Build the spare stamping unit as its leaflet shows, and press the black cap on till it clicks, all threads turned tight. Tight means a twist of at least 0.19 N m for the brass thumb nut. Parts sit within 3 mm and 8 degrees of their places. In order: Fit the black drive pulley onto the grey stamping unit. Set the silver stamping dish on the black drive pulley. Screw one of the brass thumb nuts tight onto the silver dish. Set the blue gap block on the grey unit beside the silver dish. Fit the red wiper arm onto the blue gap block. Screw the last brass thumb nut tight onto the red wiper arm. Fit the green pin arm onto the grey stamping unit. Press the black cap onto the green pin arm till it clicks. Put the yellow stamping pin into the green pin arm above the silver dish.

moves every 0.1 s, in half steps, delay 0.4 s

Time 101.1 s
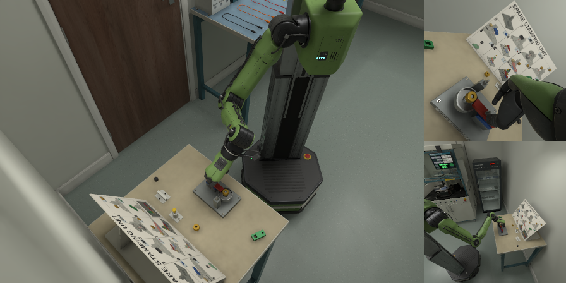C553 R489748390477596516439498421015t517525624i518568626m506544565r490542559e508727471

R478512441504468513500i499500500
R478520441504468513500m500500501
R478532441503468516500
R478542441503468516500
R479554445500470514500
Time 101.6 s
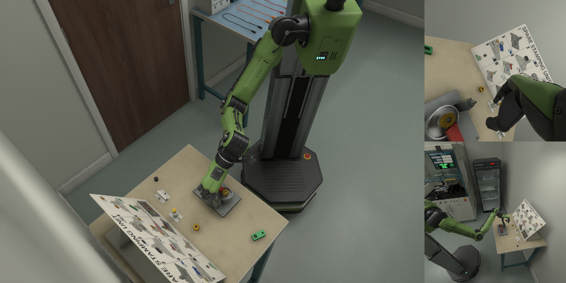C553 R483742377465592516458500409021t515521624i516572625m506544573r490540565e510723459

R481560448500472512500
R485554462500480510500
R492540475499486506500
R496522490
hold
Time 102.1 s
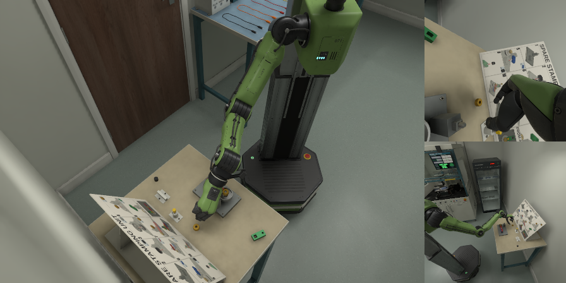C553 R476750360449586506488500401021t515521624i515572626m506543574r490540566e514720452

hold
hold
hold
hold
hold
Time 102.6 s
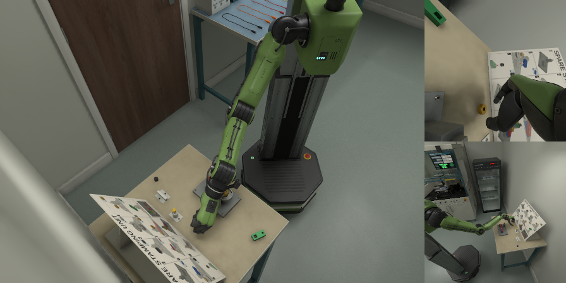C553 R473759354444583501499500400021t515521624i515572626m506543574r490540566e516719448

R500518498500498500500
R500534498500496500500t500504500i500495500
R500540498500496500500t500505500i500494500
R500534500500496500500i500494500
R502520500t499504500i500494500
Rt499504500i500494500
R500500500t500504500i501494500
Rt501502500i501496499
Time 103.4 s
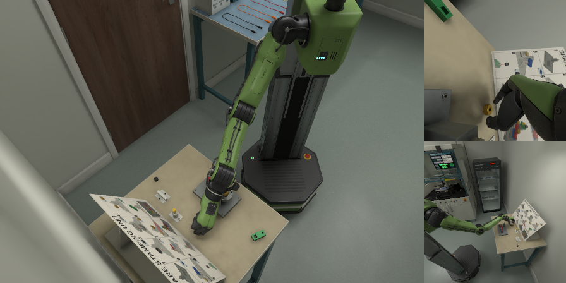C553 R473764354444583500501500400017t515524624i515568626m506543574r490540566e517719448

Rt501509498i501490497m500500498r500500499
Rt502516495i503484494m500500497r500500497
Rt502519494i503483494m500500497
Rt502520494i503481493m500500497r500500497
R502496502m500500497r500500497
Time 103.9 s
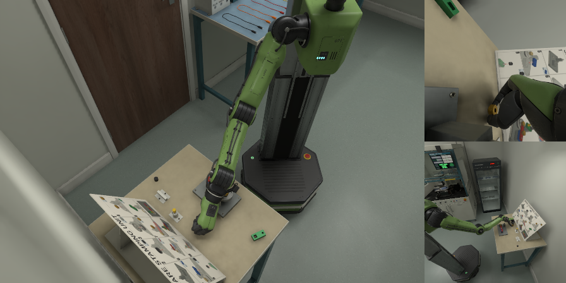C553 R473767353444583499502500400011t515527625i515563626m506543574r490540566e518720448

R503480506500502500500m500500497
R507460515500504500500t502516496i503484495m500500497r500500497
R514440534500506502500t501510497i502490497m500500497r500501497
R523434553500508502500t501508498i501492498m500500497
R530436570500508502500t501509498i501490497m500500497r500501498
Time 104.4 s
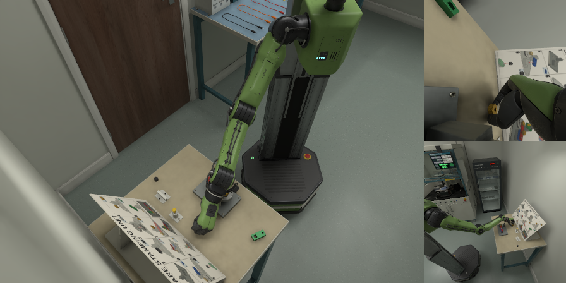C553 R473767354444583499502500400009t515529624i515561625m506544570r490540562e518720448

R536444581500508502500t501512497i501489496m500500497r500501498
R539456587500508502500t501514497i502487496m500501498
R540466591502506502500t501516495i502485495m500501498r500501499
R537482589t502518495i503484495r500501499
R536496583502500502500t501519494i503481493
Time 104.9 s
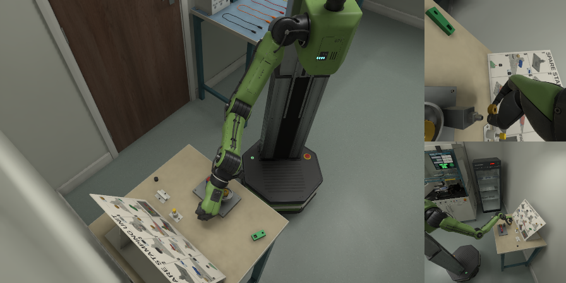C553 R477754362443582501497500400010t515528624i516562626m507544566r490541558e513724458

R527506564502498502500
R517512542
R509510519500498500500t502516496i503484495
R505504505t501510498i502489497
Rt501508498i501491498
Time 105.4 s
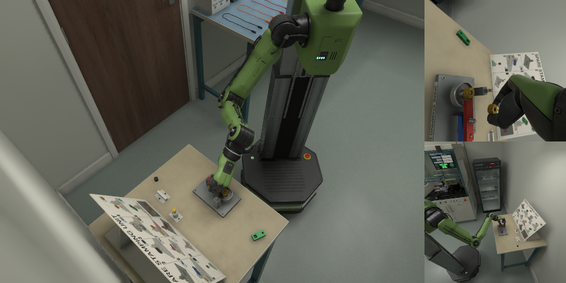C553 R488746386441581504493500400009t515529624i515562626m507545563r490543556e507729477

hold
Ri501491497
hold
hold
hold
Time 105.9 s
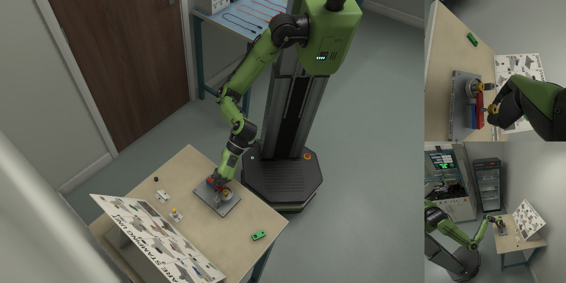C553 R490747392441581503495500400010t515529624i516562626m507545563r490543555e505729483

R500508502502504498500
R500516502501508494500
R500522502501504496500
R500522502500498498500
R500514502
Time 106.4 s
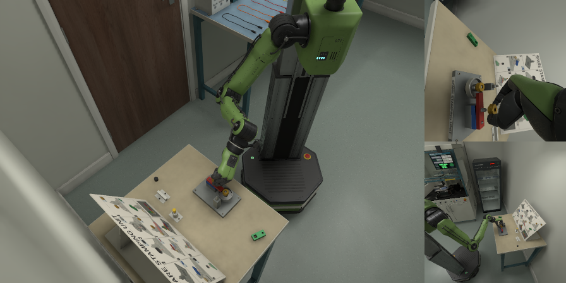C553 R490747392441581503495500400010t515528624i515562626m507545562r490543555e505729482

hold
Rt502511497i502489497
Rt502512497i502487496
Rt502510498i502489497
Rt500503499i500497499
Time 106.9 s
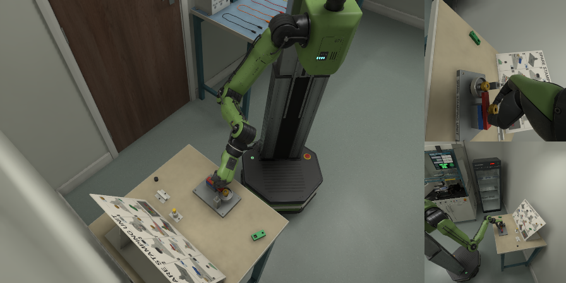C553 R490752392443582505493501400010t515529624i515562626m507545562r490543555e506730483

Rt500499500i500501500
Rt500498500i500502500
Rt500497500i500503500
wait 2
Rt501501500i500502500m500499505r500498505
Rm500499506r500499505
Ri500501500m500500506r500499505
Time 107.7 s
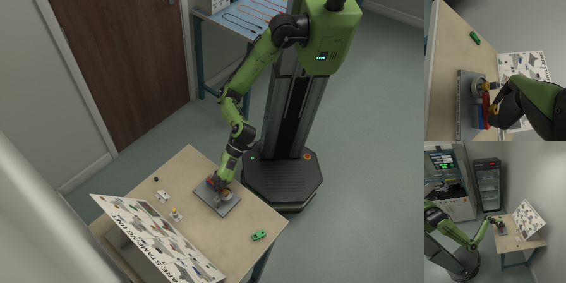C553 R490752392443582505493501400014t514526624i515565626m507545562r490543555e506730483

Rm500500504r500499506
Rm500501504
Rr500499504
R498500500500502500500m499500502
R488496502499512496500m499500502r500500501
R480494501497522492500
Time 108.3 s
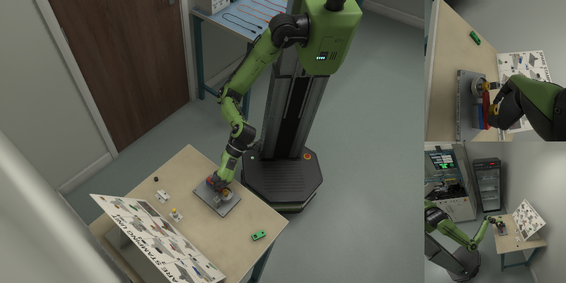C553 R490752392443582505493501400014t515526624i515568626m507544569r490541562e506730483

R480494489497518492500m500500502
R492498477499506496500
R523500480500490500500
R549500492500480500500
R548498520t504506500
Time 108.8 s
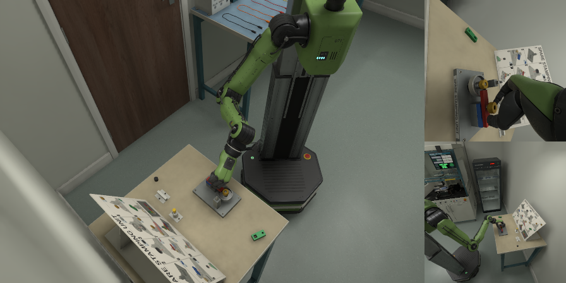C553 R488751393446584508485500401014t515526624i515568626m506544573r490540566e505729482

R523496541500500500500t505509500
R480500538500514500500t502504500
R450502517500522500500t500501500
R451504484t499499500i499495499
R477502459500500500500i500491499
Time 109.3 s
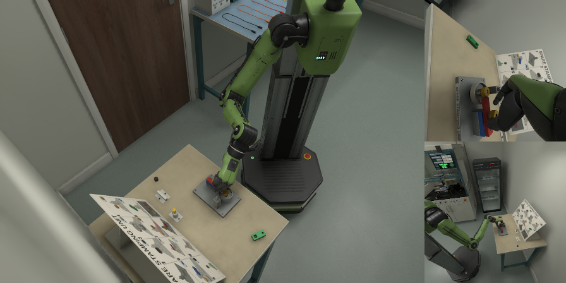C553 R494751391447585505490500400017t514524625i515568626m506544574r490540566e509731481

R520498462500486500500i500497499
R552498485500478500500
R548498518t503504499i500501500
R521498543500498500500t505509498
R478500538500514500500t502504499
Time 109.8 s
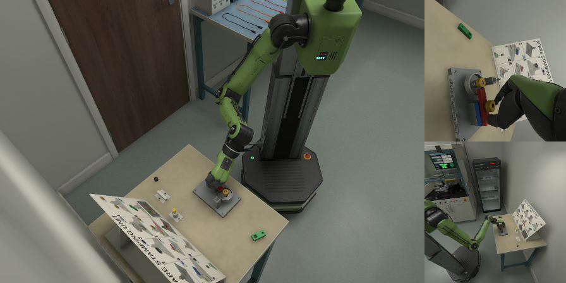C553 R487752393448585511480500402014t515527625i515568626m506544574r490540566e506729480

R450500515500522500500t500501500
R451504484i499495499
R477502461502502500500t499499500i499492499
R522498462500486500500i500497500
R552498483500478500500i500499500
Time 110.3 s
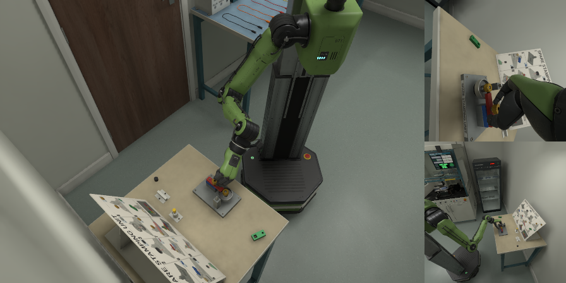C553 R493751395447585506487499401015t516528624i516572626m506544574r490540566e506731485

R548498518498486500500t503504500
R521496543498500500500t505509500
R478500538500514500500t502504500
R450502515500522500500
R451504484
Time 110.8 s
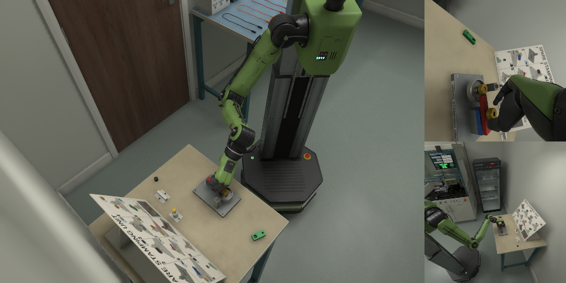C553 R490752390448585508487501401020t511520625i515567626m506544574r490540566e508731480

R477502461502500500500t500499500i500492499
R520498462500486500500i500498500
R552498483500480500500
R548498518498486500500
R521498543498498500500t504509499
